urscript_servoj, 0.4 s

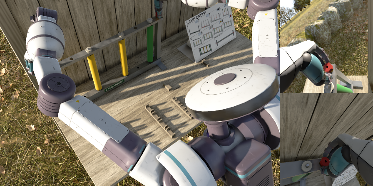R joints 146 45 -119 84 74 -72 75, 896 -367 406, 0 0 -100, 82 -57 0, 33, tips 21 29 153, 34 82 154, 9 82 155. L joints 137 25 -114 52 87 -115 132, 896 353 410, 0 0 -100, 42 -91 0, 40, tips 22 -27 153, 34 -88 154, 9 -88 154. Torso joints 424. Base. Camera -99 435 1326, 51 -33 -80, -58 -82 -4
servoj([2.5542, 0.7872, -2.0751, 1.4638, 1.2986, -1.2598, 1.3169]) # right
rq_move(184) # right
set_thumb([0.021, 0.029, 0.153]) # right
set_index([0.034, 0.082, 0.154]) # right
set_middle([0.009, 0.082, 0.155]) # right
servoj([2.3866, 0.4282, -1.9983, 0.8995, 1.5162, -2.0004, 2.3054]) # left
rq_move(168) # left
set_thumb([0.022, -0.027, 0.153]) # left
set_index([0.034, -0.088, 0.154]) # left
set_middle([0.009, -0.088, 0.154]) # left
set_torso([0.424])
set_base([0.000, 0.000, 0.0000])

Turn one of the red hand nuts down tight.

servoj([2.5542, 0.7873, -2.0753, 1.4636, 1.2975, -1.2594, 1.3176]) # right
rq_move(199) # right
set_thumb([0.021, 0.028, 0.153]) # right
set_index([0.034, 0.076, 0.154]) # right
set_middle([0.009, 0.074, 0.155]) # right
set_middle([0.009, -0.087, 0.154]) # left
set_base([0.000, 0.000, 0.0001])
